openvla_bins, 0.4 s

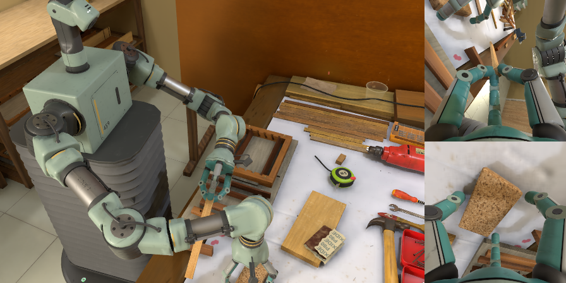R 94 346 960, 1 76 65, -87 -32 39, 109, tips 0 -63 147, 54 31 147, -54 32 146. L -5 157 1017, -26 84 -47, 5 -48 -88, 3, tips 0 13 147, 6 -5 145, -5 -5 145. Base. Camera 911, -1 -76 -65

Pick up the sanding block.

128 128 128 128 128 128 146 128 141 128 120 123 128 137 122 128 128 128 128 128 128 128 0 128 128 128 128 128 128 128 128 128 128 128 128
